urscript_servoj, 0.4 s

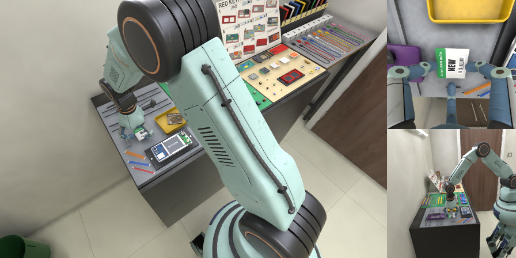R joints -12 35 100 -2 40 -139, 494 112 17, -1 0 -100, -89 46 1, 51, tips 0 -38 142, 31 21 141, -22 13 135. Torso joints 304. Camera 29 169 643, 47 -33 -82, -57 -82 0
servoj([-0.2179, 0.6116, 1.7368, -0.0332, 0.7021, -2.4252])
rq_move(163)
set_thumb([0.000, -0.038, 0.142])
set_index([0.031, 0.021, 0.141])
set_middle([-0.022, 0.013, 0.135])
set_torso([0.304])

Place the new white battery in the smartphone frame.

servoj([-0.2176, 0.6051, 1.7369, -0.0316, 0.7074, -2.4261])
rq_move(186)
set_thumb([0.000, -0.033, 0.140])
set_index([0.029, 0.015, 0.139])
set_middle([-0.025, 0.015, 0.136])
